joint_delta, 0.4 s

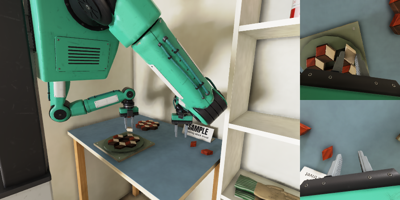R joints 44 13 -69 73 -134 83 6, 580 -32 65, 0 1 -100, -74 67 1, 42. L joints -6 13 -13 114 11 -104 89, 399 231 79, 1 1 -100, 95 -32 0, 28. Torso joints 898. Camera -94 -607 452, 60 77 -21, 79 -62 0

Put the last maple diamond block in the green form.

R511492541381499456549500 L439477426540444522524472
